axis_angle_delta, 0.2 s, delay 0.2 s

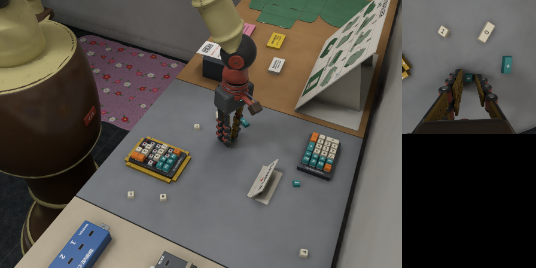R 601 59 25, -1 0 -100, 60 80 0, 27. Base. Camera 708 -622 779, -18 65 -74, 96 27 0

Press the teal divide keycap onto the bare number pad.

position: 0.0 0.1 0.0; rotation: 0.21 -0.98 -0.02 0.4; gripper: 1.0
base: 0.0 0.0 0.0
